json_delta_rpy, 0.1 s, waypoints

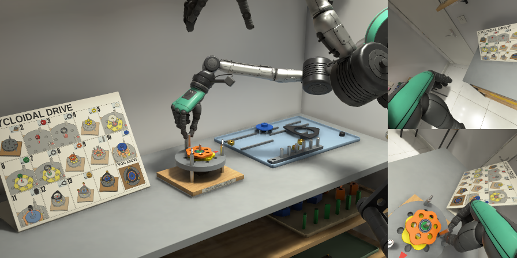R 595 -348 938, 1 0 -100, 76 65 1, 1, tips 15 36 124, 16 58 126, 7 45 63, -10 42 56, -22 42 51. L 540 188 1366, 0 1 -100, -100 0 0, 96, tips 15 12 123, 21 -106 124, 4 -106 125, -13 -107 122, -28 -104 102. Base. Camera 624 1385 1572, -3 -94 -34, -100 3 0

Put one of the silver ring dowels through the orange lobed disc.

{"right": {"position": {"x": 1.8, "y": 0.4, "z": -4.4}, "rotation": {"roll": 0.0, "pitch": -0.1, "yaw": 0.4}, "grip": 0.00, "thumb": {"thumb_x": 0.8, "thumb_y": 7.8, "thumb_z": -2.3}, "index": {"index_x": 1.2, "index_y": -8.5, "index_z": -2.5}, "middle": {"middle_x": -0.1, "middle_y": 0.1, "middle_z": 0.4}, "ring": {"ring_x": -0.1, "ring_y": 0.2, "ring_z": -0.1}, "little": {"little_x": 0.4, "little_y": 0.0, "little_z": -0.1}}, "left": {"position": {"x": 0.0, "y": 0.3, "z": 0.2}, "rotation": {"roll": -0.3, "pitch": 0.0, "yaw": 0.0}}, "base": {"forward": 0.1, "left": -0.2, "turn_left": 0.1}}
